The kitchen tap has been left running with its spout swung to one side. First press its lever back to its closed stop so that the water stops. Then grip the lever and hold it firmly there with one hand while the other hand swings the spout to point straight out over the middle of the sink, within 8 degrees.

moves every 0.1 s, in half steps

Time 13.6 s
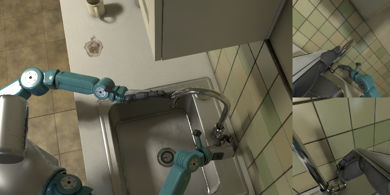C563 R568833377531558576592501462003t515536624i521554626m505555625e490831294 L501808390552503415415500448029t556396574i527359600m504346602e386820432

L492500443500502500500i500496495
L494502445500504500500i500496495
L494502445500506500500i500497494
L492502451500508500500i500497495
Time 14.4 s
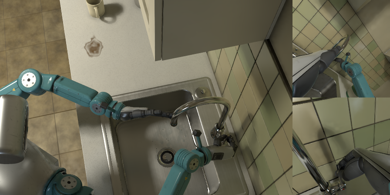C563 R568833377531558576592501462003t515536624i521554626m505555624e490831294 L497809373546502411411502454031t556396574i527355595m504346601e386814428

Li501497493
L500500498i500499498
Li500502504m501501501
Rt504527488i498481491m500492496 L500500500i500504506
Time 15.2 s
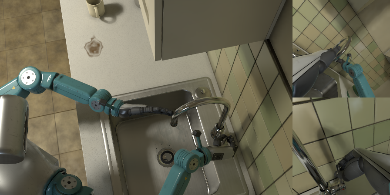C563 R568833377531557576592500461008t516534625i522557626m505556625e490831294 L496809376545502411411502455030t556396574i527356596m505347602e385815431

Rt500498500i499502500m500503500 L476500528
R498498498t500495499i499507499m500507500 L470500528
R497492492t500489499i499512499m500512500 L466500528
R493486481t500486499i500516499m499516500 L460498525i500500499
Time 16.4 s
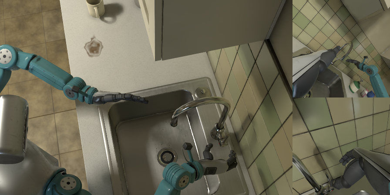C563 R557814359532557576592500461060t515509624i521584625m504585626e481822281 L471809389546502411411502454030t556396574i527356597m505347602e363803449

R495490492 L490500503
R498496496
L500500500
hold
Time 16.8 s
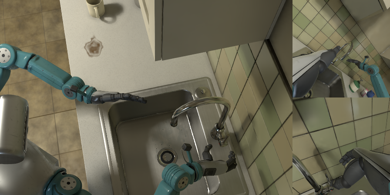C563 R557813358532557576592500461060t515509624i521584625m504585626e480822280 L470809389545502411411502455030t556396574i527356597m505347602e362803450

hold
hold
hold
hold
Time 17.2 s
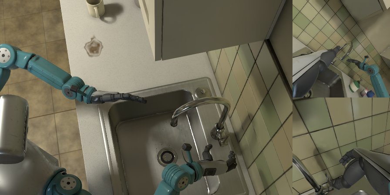C563 R557813358532557576592500461060t515509624i521584625m504585626e480822280 L470809389545502411411502455030t556396574i527356597m505347602e362803450

hold
hold
hold
hold
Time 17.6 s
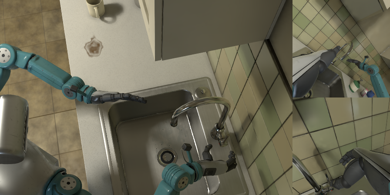C563 R557813358532557576592500461060t515509624i521584625m504585626e480822280 L470809389545502411411502455030t556396574i527356597m505347602e362803450

hold
hold
hold
hold
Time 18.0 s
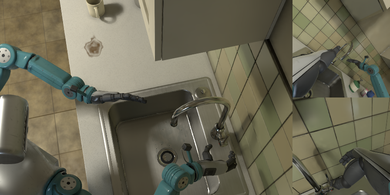C563 R557813358532557576592500461060t515509624i521584625m504585626e480822280 L470809389545502411411502455030t556396574i527356597m505347602e362803450

done
